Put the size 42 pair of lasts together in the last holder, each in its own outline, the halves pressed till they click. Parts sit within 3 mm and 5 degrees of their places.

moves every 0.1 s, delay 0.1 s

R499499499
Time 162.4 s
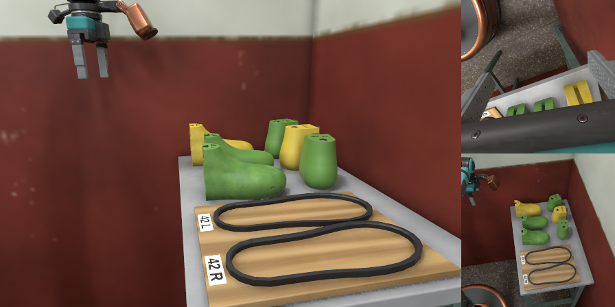C516 R415507441500600500499500600110

R505501496
R515505491
R531511483
R545517476500499500494
R557522471500498500500
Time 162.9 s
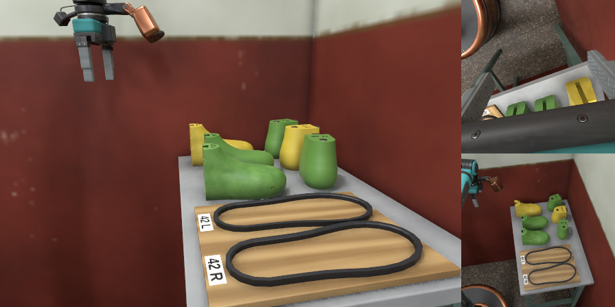C516 R421510438500600500499500600110

R563524468500497499500
R567525466500496499500
R568526466500496499500
R569527465500496499500
R569527465500495499500
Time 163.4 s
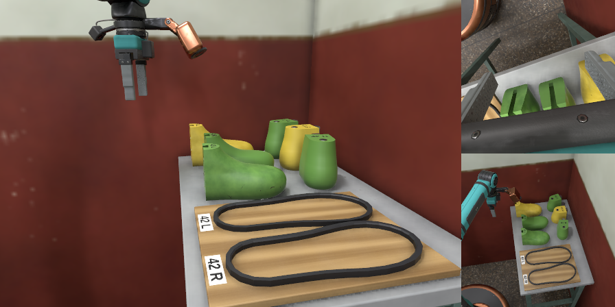C516 R447520427499600500495500600104

R569528465500495499500
R569528465500495499500
R568528466500496498500
R567527466500496498500
R561526469
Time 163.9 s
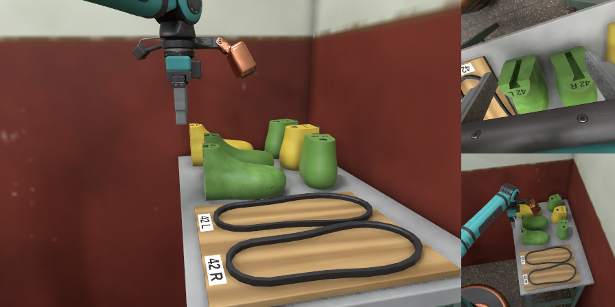C516 R475531414499600500488499599104

R554524473500498499500
R543521478
R532518483
R520512489
R510507493
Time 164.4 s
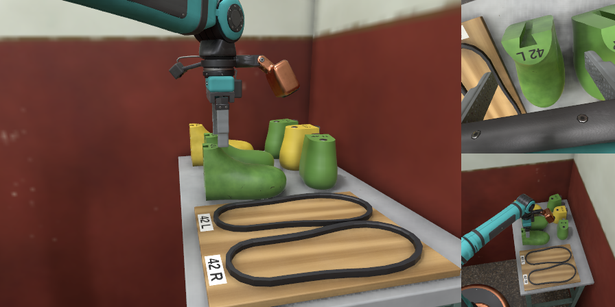C516 R494540405499600501486499599104

hold
hold
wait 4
R498498499
R498497499
hold
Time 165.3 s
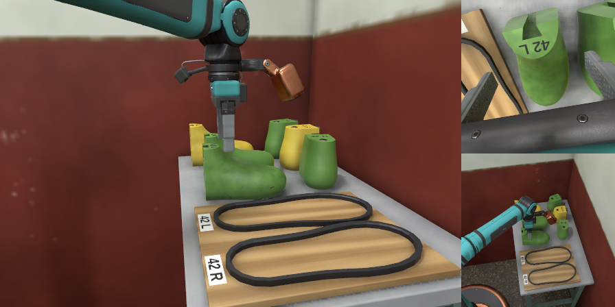C516 R496542404500600500486500599104

hold
hold
R500501499
R505512500
R510526500
R513540501
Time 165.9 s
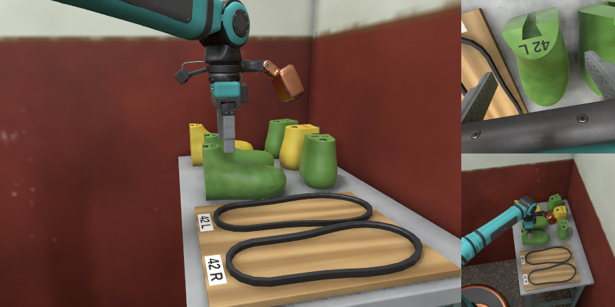C516 R496543404500600500486500599104

R512548501
R508546500
R505538499
R502527499
R500517499
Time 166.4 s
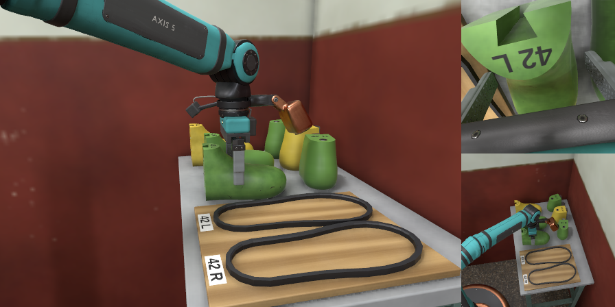C516 R501561405500600500486500599104

hold
hold
hold
R499499499500500500460
R499499499500500500460
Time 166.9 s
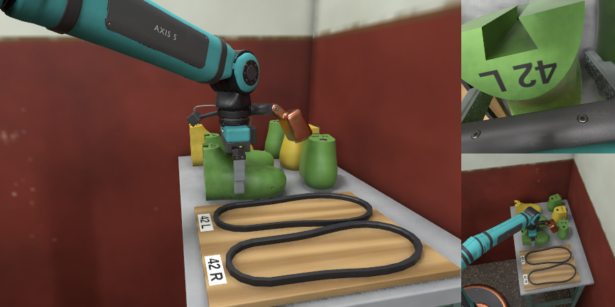C516 R501564405500600500486500599104

R499499499500500500460
R499499499500500500490
R499499499500500500490
R499499499500500500490
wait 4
R500489499
R503479496
R513468486500499499500
R524462473
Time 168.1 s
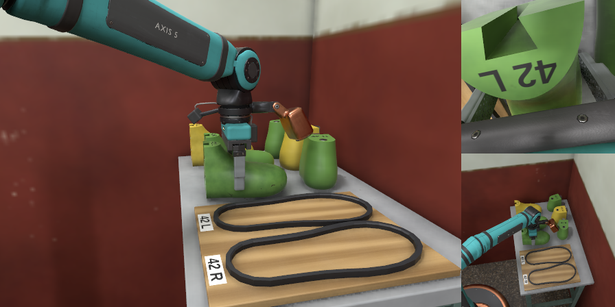C516 R501562405499600500486500599090

R538465459500498499500
R548474450500497500500
R552485446500497500500
R552493447500497500500
R546499452
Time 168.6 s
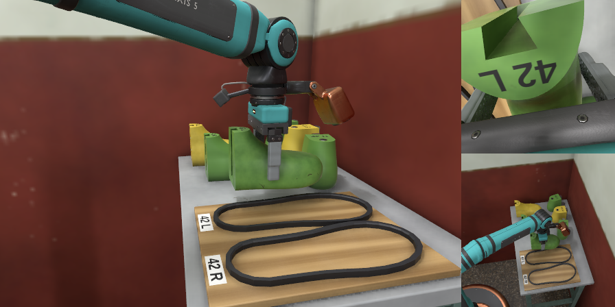C516 R518552389499600501483499598090

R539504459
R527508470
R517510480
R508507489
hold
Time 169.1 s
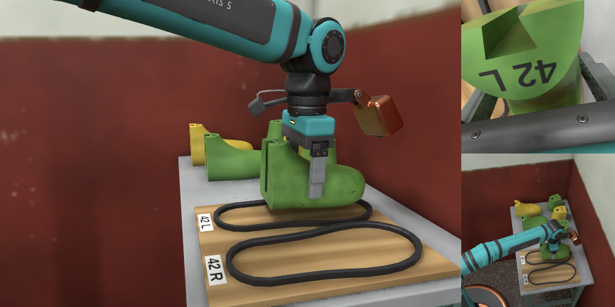C516 R531555376499600500481499598090

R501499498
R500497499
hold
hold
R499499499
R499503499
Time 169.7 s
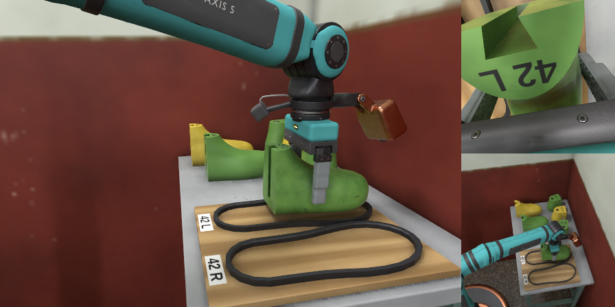C516 R532557375499600500481500598090

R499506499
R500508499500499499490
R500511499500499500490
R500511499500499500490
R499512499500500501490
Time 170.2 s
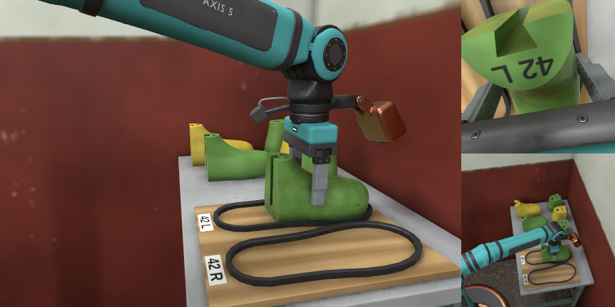C516 R532558375500600500481500598085

R499514499500500501519
hold
hold
hold
hold
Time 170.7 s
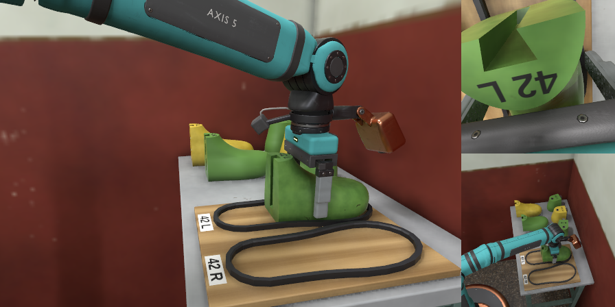C516 R532562375499600500481500598104

hold
R501497500500499499500
R503496501500498499460
R502496501500498499460
R501497500500499500460
R500498500501500500490
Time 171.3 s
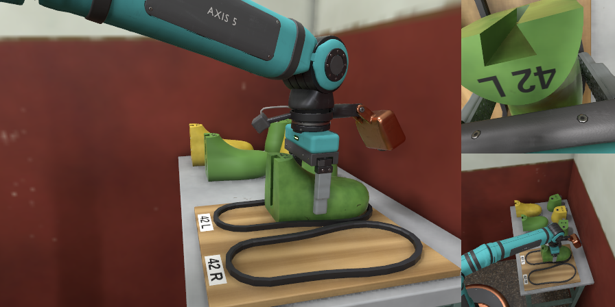C516 R533561375500600500480500598090

R500498500500500500490
R500498500500500499490
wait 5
R499496500
R498494500501502500500
R497495500
R496496499
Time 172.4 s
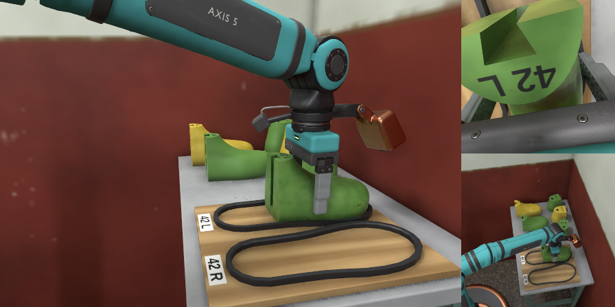C516 R533561375500600500480500598090

R496498499500500499500
R497500499500500499514
hold
hold
R500500499
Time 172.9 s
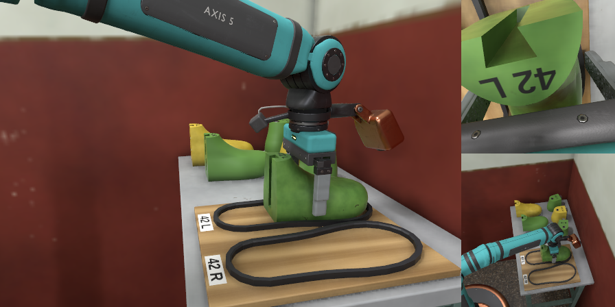C516 R532561375500600500481500598104

hold
hold
hold
R499486499500500499500
R500472501501499496500
R501453510502498491500
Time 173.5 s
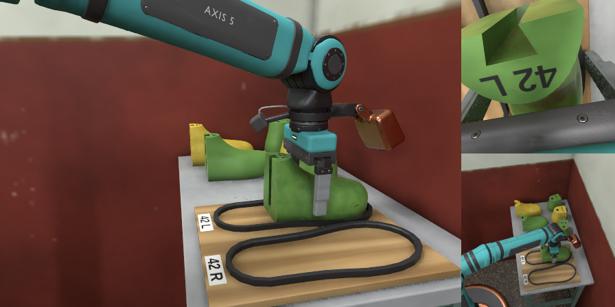C516 R532560375501600501481500598104

R501442521502497487500
R502441540503496482500
R503449557504495479481
R503462571505494476500
R503473580506494475500
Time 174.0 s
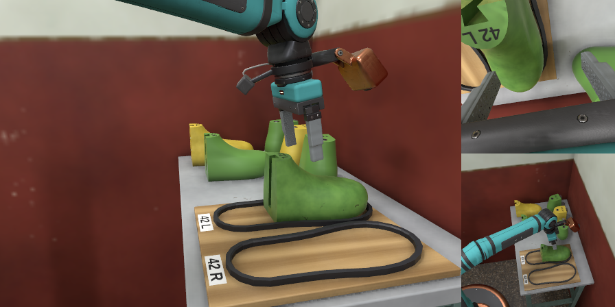C516 R533540389521598505477500597087

R502483584507494475500
R502490587508494475500
R502493587508494476500
R501495588509494476500
R501495588509494476500
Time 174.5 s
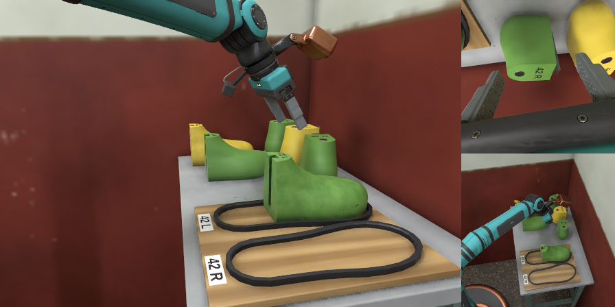C516 R534534422551584516469501595085

R500495588509493476500
R500496587509494477500
R499496584508494479500
R499499576507495484500
R499501566505496488500
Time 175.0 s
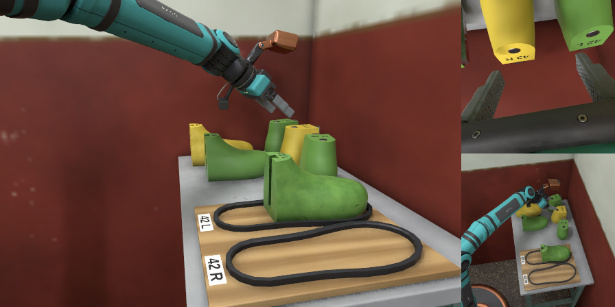C516 R533533456572563529462501593085

R501504551504498493500
R501506536
R501505521
R500503509501499499500
R500500503
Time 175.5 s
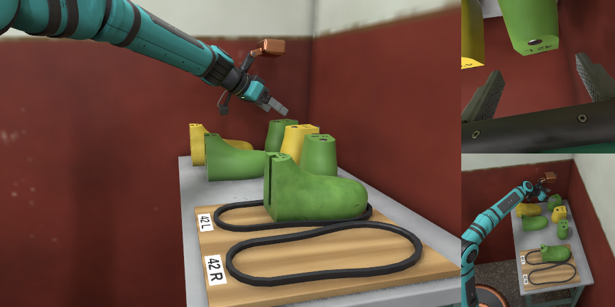C516 R533535473576556533460500592085

hold
hold
R505508502
R511518503
R514526504
R513528504
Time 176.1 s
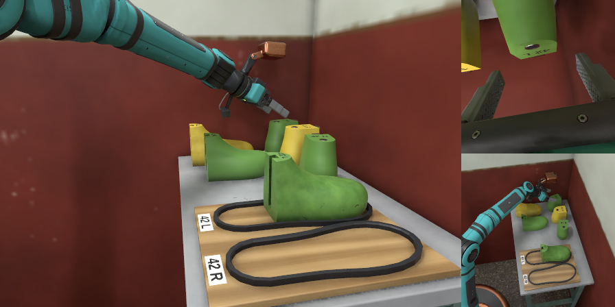C516 R535537474576555534460500591085

R508524503
R504518502
R501510500
hold
hold
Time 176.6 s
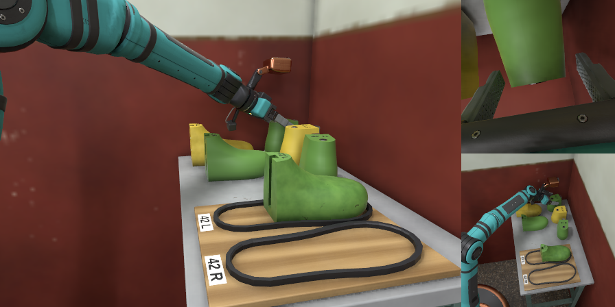C516 R539547476576555534460500592085

R499499499500500500460
R499499499500500500460
R499499499500500500460
R499499499500500500490
R499499499500500500490
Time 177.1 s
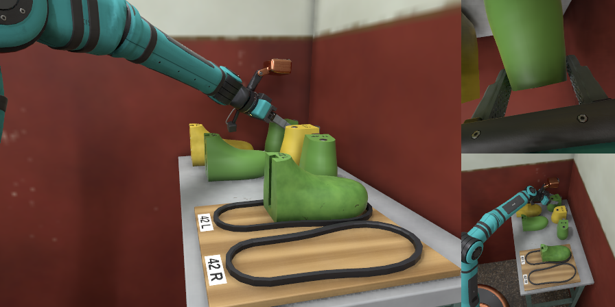C516 R539547476576555534460500592064

R499499499500500500490
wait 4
R499488499
R499475499500501500500
R498454496
R496437492500502499500
R492425482501503499500
R488423470501504499500
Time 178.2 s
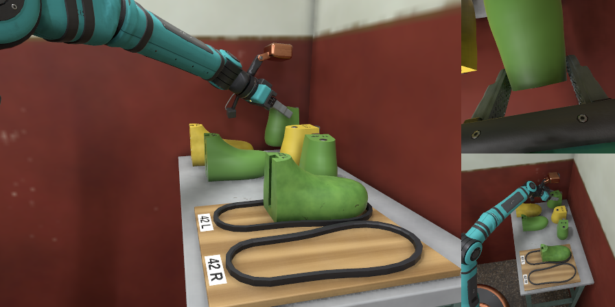C516 R538534475576556532461500592064

R482430454501504499500
R478442440501504499500
R474459429500505499500
R472472423500505499500
R470485419500505500500
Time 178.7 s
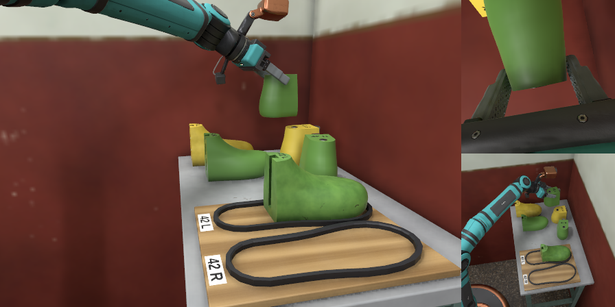C516 R532511454578555528466500594064

R470492417500505500500
R469496416500505500500
R469498416500505500500
R469499416500505500500
R469499416500505500500
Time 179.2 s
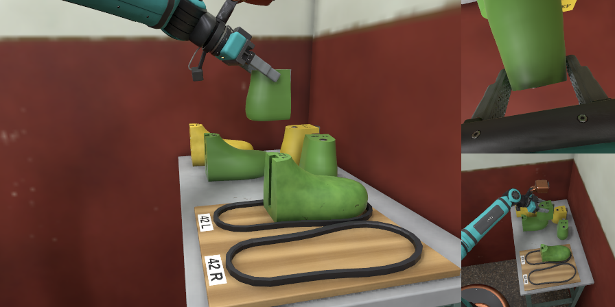C516 R521509422580555523472499596064

R469499415500505500500
R469500416500505500500
R470503418
R473507422500503499500
R478512431500503499500
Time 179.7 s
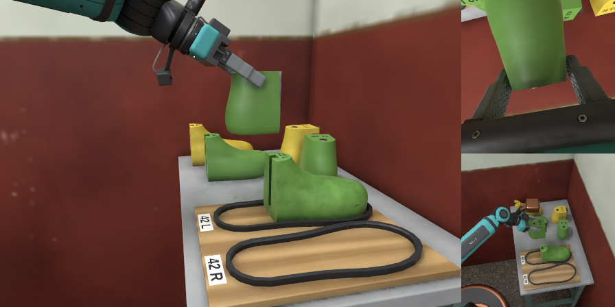C516 R510510389581556519478499598064

R483516443
R490520462
R496520478
R499515491
hold
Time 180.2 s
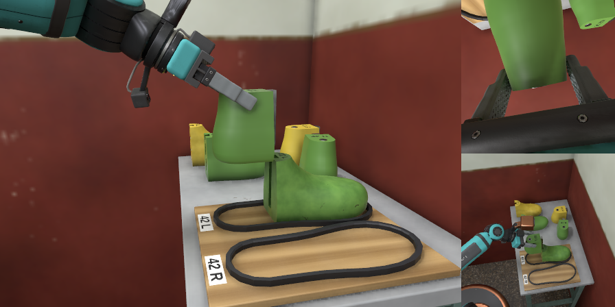C516 R506517371582555517480499598064

hold
hold
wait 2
R500499500500500500500
R502501501
R504502501
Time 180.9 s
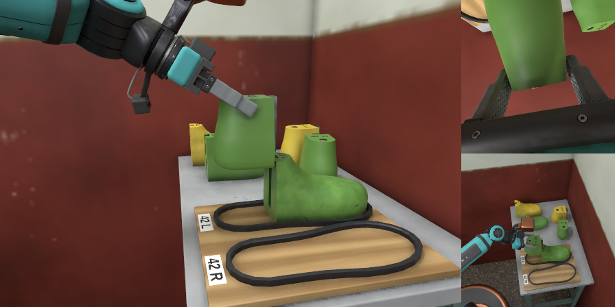C516 R506519370582555517480500598064

R503504501
R501504500
R499505500
R499505500
R498504500
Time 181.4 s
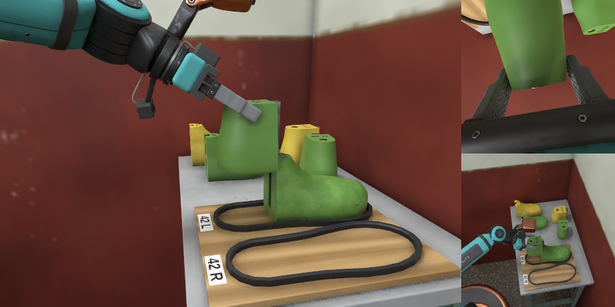C516 R507521371581556517480500598064

R498502500
hold
R499499500500500500500
hold
hold
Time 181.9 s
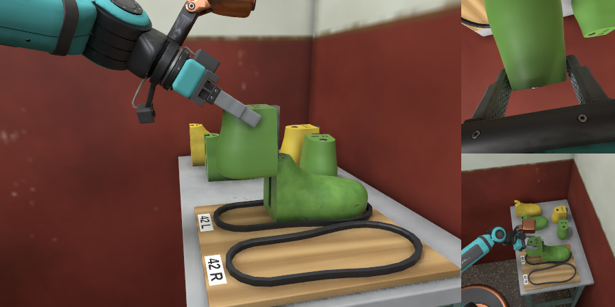C516 R507522371581556517480500598064

hold
hold
R498505500
R498512500
R498522500
R499529499
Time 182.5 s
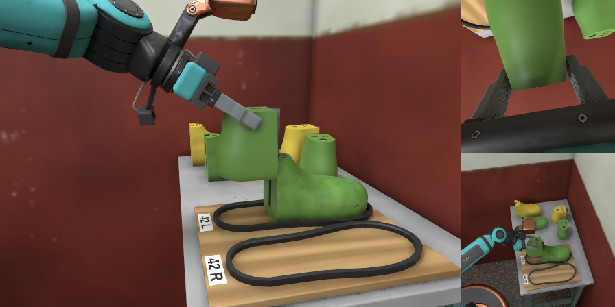C516 R507524371581556517480500598064

R499533500
R499534500
R499530500
R498526500
R498520499
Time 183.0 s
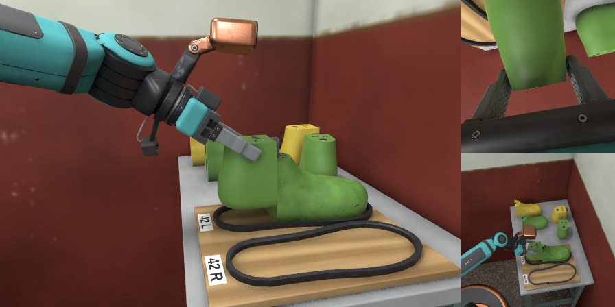C516 R508537371581556517480499598064

R498516500
R498512500
R499509499
R499506499
R499507499
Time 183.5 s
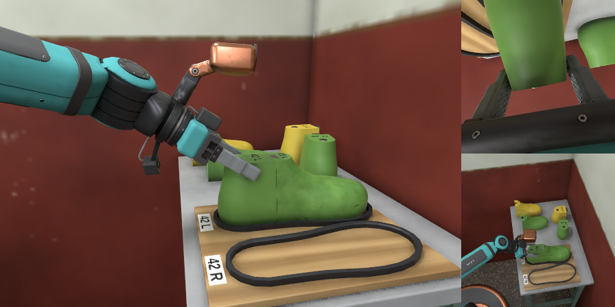C516 R507544371582555517480500598064

hold
hold
hold
R499503499
R499499499
R498496499
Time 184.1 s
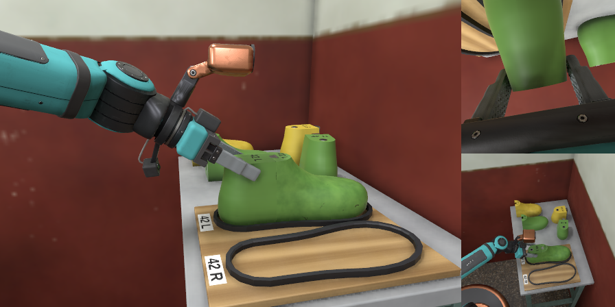C516 R507544371582554517480500598064

R498493499
hold
hold
hold
hold
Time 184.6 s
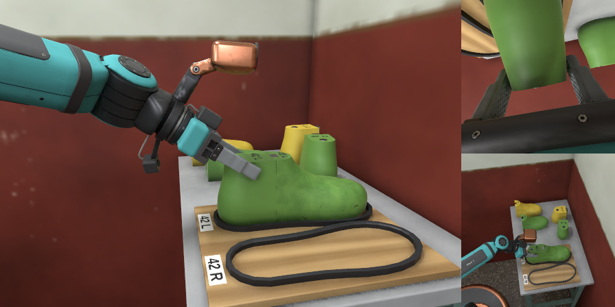C516 R507543371581556517480500598064

hold
R498499500
R498502500
hold
R500503500500500500521
hold
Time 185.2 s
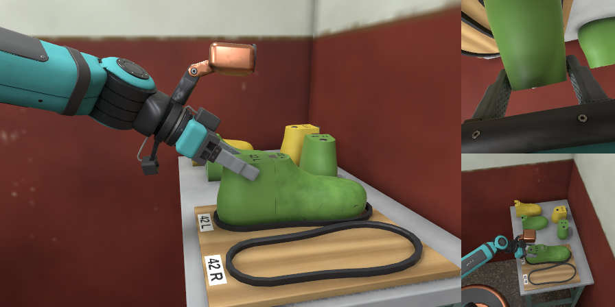C516 R507544371581556517480500598064

hold
R499500500
hold
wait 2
R493487499499500503500
R487474500499500507500
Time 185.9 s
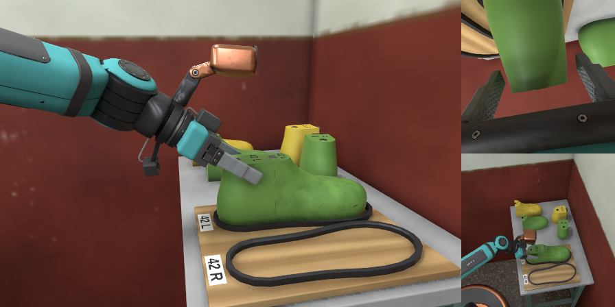C516 R507544371581556517480500598085

R482463515497500515500
R479463535496500523519
R482473559495500530500
R485486576494500534500
R488496587494500537500
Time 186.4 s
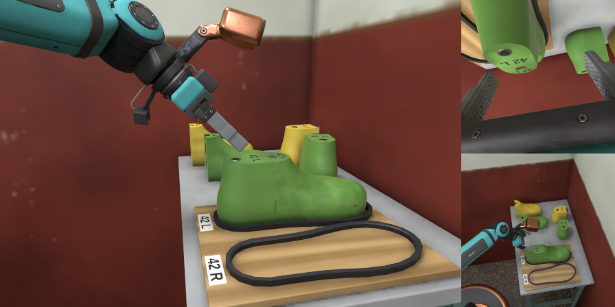C516 R501532381565575513481500598104

R490502591493500537500
R491505591494500537500
R491507588494500536500
R492509580496500531500
R494512569497500524500
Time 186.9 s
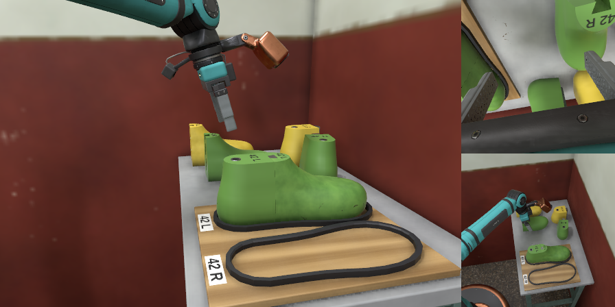C516 R497533416522598504482500598104

R496516550498500515500
R497519532499500509500
R498516517
hold
hold
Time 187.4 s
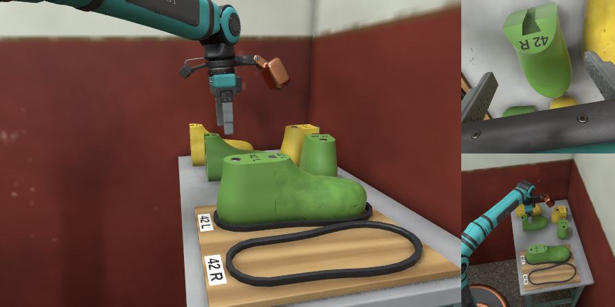C516 R495540433504600500482500598104

hold
hold
R504512500
R509526501
R511543501
R510551501
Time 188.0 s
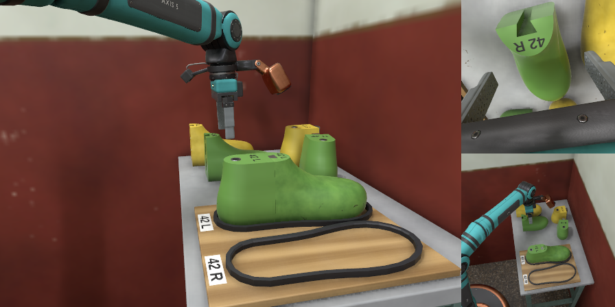C516 R496544433503600501482500598104

R507548500
R504539500
R501527499
R500517499
hold
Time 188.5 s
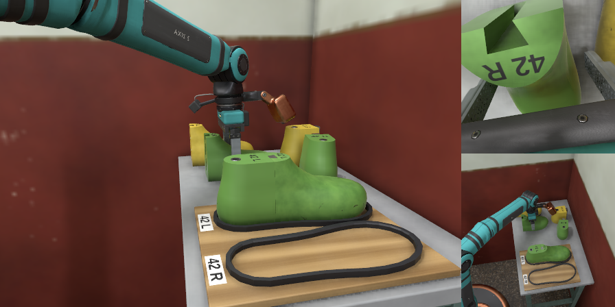C516 R499561434503600501482500598104

hold
hold
R499499499500499500460
R499499499500499500460
R499499499500500500460
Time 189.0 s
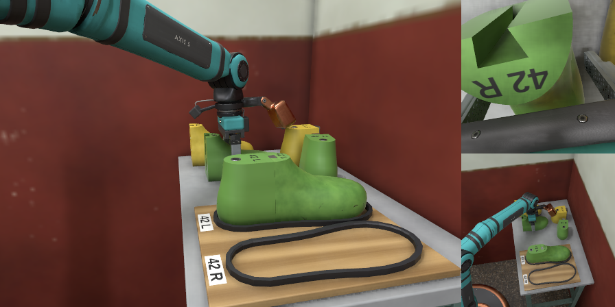C516 R499564434503600501481500598094

R499499499500500500490
R499499499500500500490
R499499499500500500490
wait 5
R499488500
R499475499
R500453497
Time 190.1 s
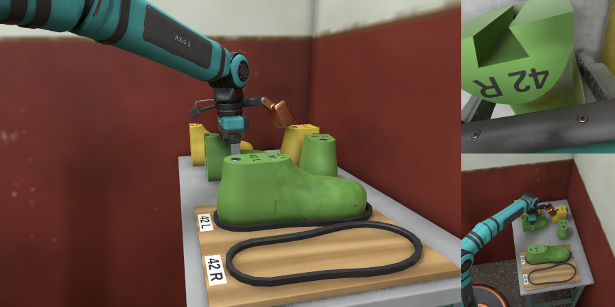C516 R499563434503600500481500598090

R502434492
R506421482
R511420470
R517428454
R523441440
